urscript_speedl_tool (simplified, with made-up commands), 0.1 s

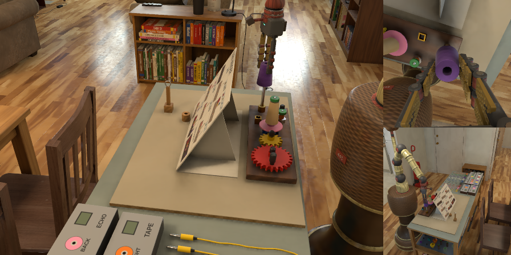R 273 523 1249, -1 100 1, -18 -1 98, 44. Base. Camera 751, 0 53 85, 100 0 0

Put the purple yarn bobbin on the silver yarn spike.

speedl(in_tool([-0.003, -0.005, 0.182, 0.00, 0.00, 0.00]), a=5)
rq_move(187)
set_base([0.000, 0.000, 0.00])
